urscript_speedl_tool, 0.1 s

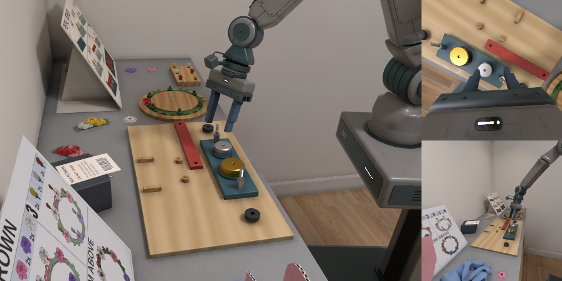R 53 478 915, -21 95 -22, -73 0 68, 53. Camera 586, 3 50 86, 100 -7 0

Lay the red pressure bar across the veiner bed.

speedl(in_tool([-0.015, 0.057, -0.001, 0.42, -0.09, -1.48]), a=5)
rq_move(132)
